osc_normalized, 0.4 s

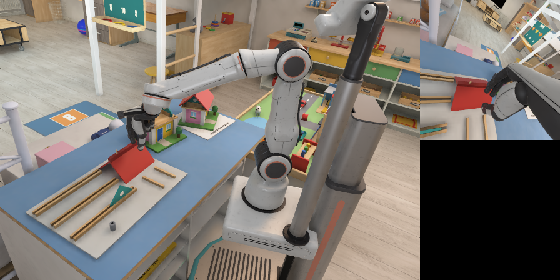R 567 -1 157, 2 -2 -100, 68 -74 3, 28, tips 21 41 176, 33 91 177, 9 91 178, -14 57 94, -30 56 84. Base. Camera 146 918 819, 13 -83 -53, -97 -21 9

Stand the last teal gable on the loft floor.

[-0.033, 0.589, -0.100, 0.000, 0.031, 0.468, 0.59, 0.000, 0.000, 0.000, 0.000, 0.000, 0.000, 0.000, 0.000, 0.000, 0.000, 0.000, 0.000, 0.000, 0.000, 0.000, 0.000, 0.000, 0.000]
